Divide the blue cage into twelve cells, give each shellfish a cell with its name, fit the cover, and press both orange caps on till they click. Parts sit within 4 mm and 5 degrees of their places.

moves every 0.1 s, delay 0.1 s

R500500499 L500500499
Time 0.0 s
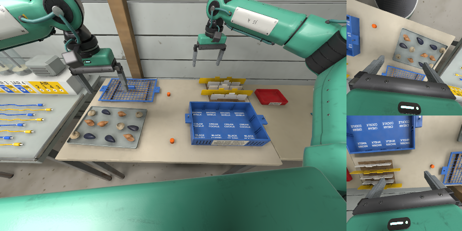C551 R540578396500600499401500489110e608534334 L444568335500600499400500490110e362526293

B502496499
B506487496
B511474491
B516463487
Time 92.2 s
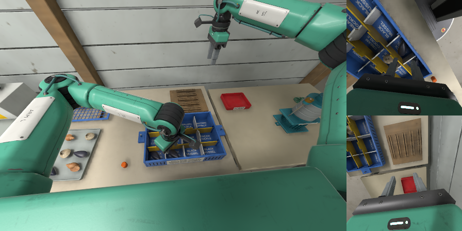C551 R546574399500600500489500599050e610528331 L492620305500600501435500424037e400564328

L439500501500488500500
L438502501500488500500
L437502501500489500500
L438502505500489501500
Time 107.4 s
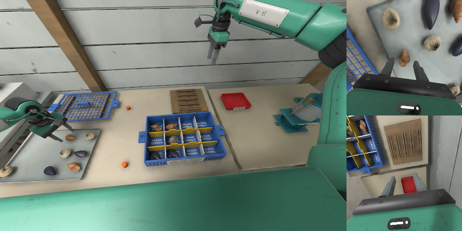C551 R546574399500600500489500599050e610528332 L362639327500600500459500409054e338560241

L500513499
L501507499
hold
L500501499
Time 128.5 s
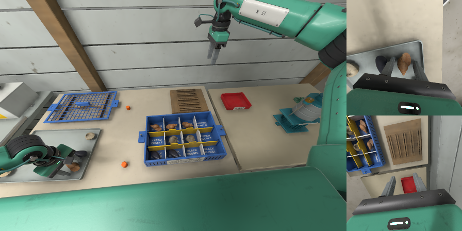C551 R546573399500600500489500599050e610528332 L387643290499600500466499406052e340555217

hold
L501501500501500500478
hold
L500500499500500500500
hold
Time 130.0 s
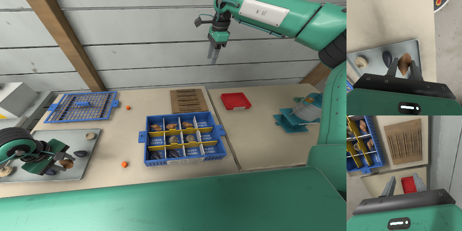C551 R546573399500600500489500599050e610528332 L390627291499600500466500406034e340555217

L550485527
L558495529e498508588
L563499525e508504593
L565499520
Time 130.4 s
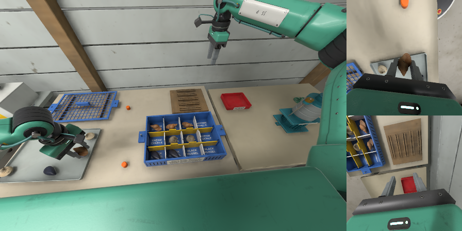C551 R546574399500600500489500599050e610528332 L412621303499600500466499406034e340559253

L566500515
L565500513
L563500515501499499500e542505577
L562500519e548502571
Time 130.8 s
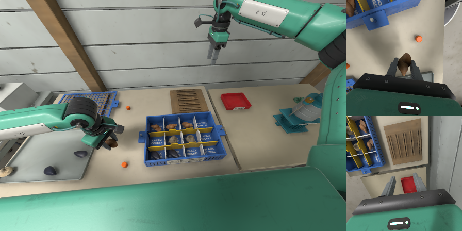C551 R546574399500600500489500599050e610528331 L441621310499600500466499406034e354562290

L562499522
L562499522
L562499522
L561500522
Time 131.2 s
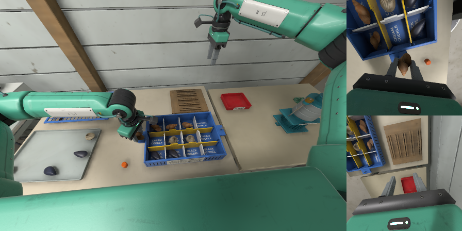C551 R546574399500600500489500599050e610528331 L468621320499600500467500406034e379563316

L561500522e558501535
L561499522e560498530
L561499523
L561500523
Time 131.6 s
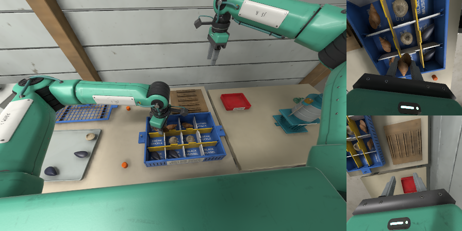C551 R546574399500600500489500599050e610528331 L498620331499600500467499406034e406563330

L561499523
L560499523
L560500523
L559501523
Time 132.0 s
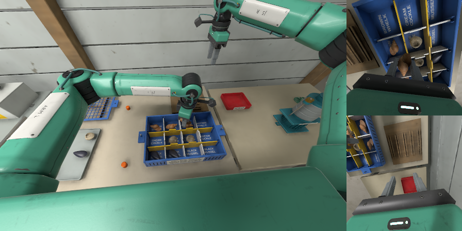C551 R546573399500600500489500599050e610528331 L522620340499600500467499406034e433563336

L551504520500500499500
L539509516
L521518510501500499500
L506526505
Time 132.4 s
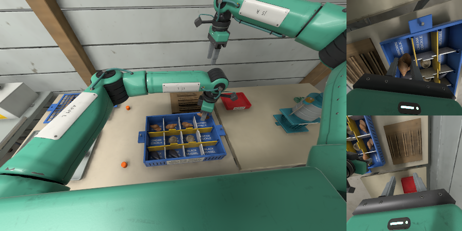C551 R546574399500600500489500599050e610528331 L542622348499600499467499406034e451565335

L499532502
L498533500
L498531500
L499527500
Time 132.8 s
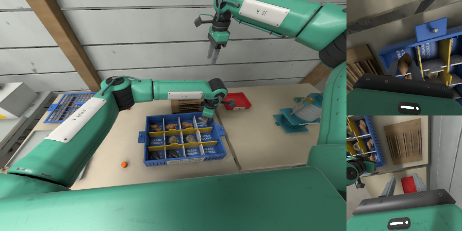C551 R546574399500600500489500599050e610528331 L543636349500600500467500406034e452572334

L499519499
L499511499500500500510
hold
hold
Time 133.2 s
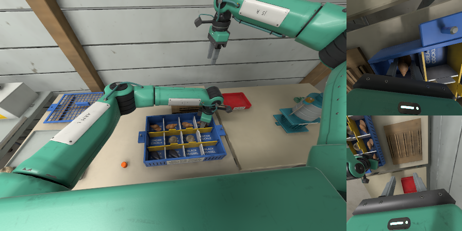C551 R546574399500600500489500599050e610528331 L543643349499600500467500406044e452575333

hold
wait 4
L498501499
hold
hold
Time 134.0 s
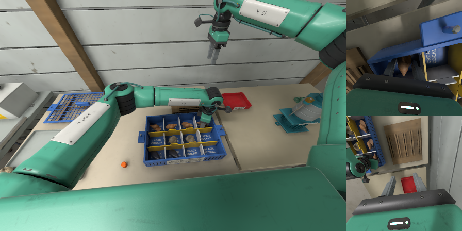C551 R546574399500600500489500599050e610528331 L542643349499600500467500406044e452575333

hold
L499492499
L499482499
L500468499
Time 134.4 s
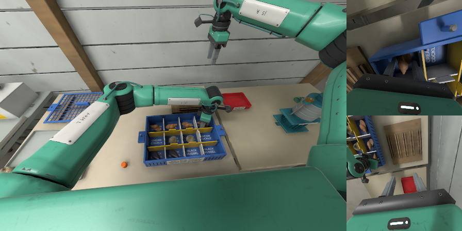C551 R546574399500600500489500599050e610528331 L542638349500600500467500406044e451573333

L500457498
L496458497
L488467496500499500500
L471479492500498500500
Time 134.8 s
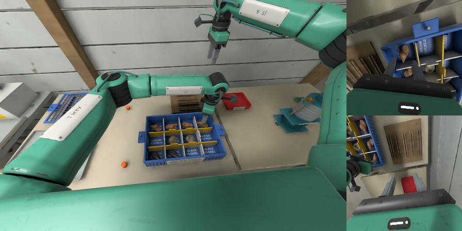C551 R546574399500600500489500599050e610528331 L540622348500600500468500405044e448564335

L454489487500498500508
L444495484500498500500
L440500483500497500500
L439502483500497500500
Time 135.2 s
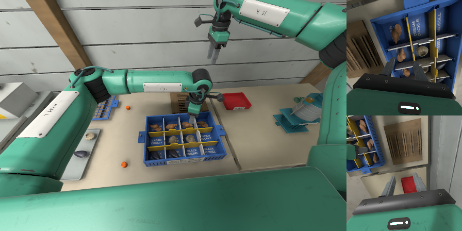C551 R546573399500600500489500599050e610528331 L515619341500600501472501404052e425562335

L439502482499497500500
L439503482499497500500
L439503482500497501500
L439503482500497501500
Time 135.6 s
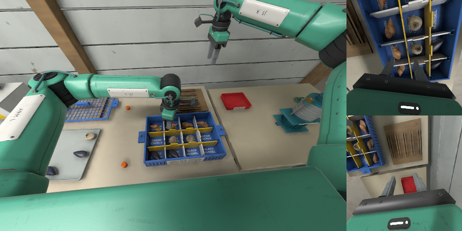C551 R546573399500600500489500599050e610528331 L492620334500600501475501403052e399562328

L439503482
L438503482499498500500
L438503483499497500500
L439502483499497501500
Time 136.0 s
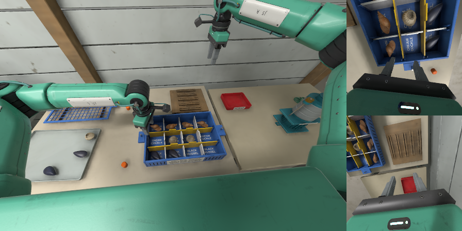C551 R546573399500600500489500599050e610528331 L462620326500600500480500402052e373562312

L439502482500497501500
L439502482500497500500
L439503483500497500500e455494436
L440503483499497501500
